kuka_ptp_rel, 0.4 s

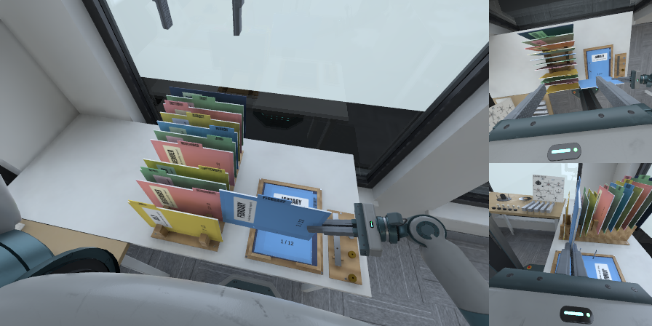R joints -7 45 -15 122 100 -65 114, 359 -140 215, -2 91 -40, 100 -1 -7, 4. L joints 132 35 -104 98 125 -97 61, 539 181 656, 0 0 -100, 0 -100 0, 128. Torso joints 872. Base. Head 12 54. Camera 126 14 819, 57 12 -82, 20 -98 0

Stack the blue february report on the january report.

R: PTP_REL {A1 -8.22, A2 -2.80, A3 6.11, A4 -5.31, A5 9.71, A6 1.94, A7 -2.31}
R: GRIP(0.1)
L: PTP_REL {A1 0.00, A2 -0.04, A3 0.00, A4 -0.16, A5 0.02, A6 -0.08, A7 -0.10}
